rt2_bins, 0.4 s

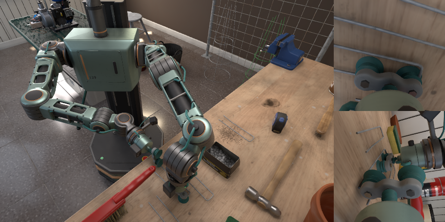R 606 293 39, 69 71 -13, 10 8 99, 40. L 695 352 -10, 0 0 -100, 74 68 0, 40. Camera 977 326 614, -72 -2 -69, -2 100 0

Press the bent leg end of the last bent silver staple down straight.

0 129 129 147 128 128 128 0 126 127 130 132 125 128 0
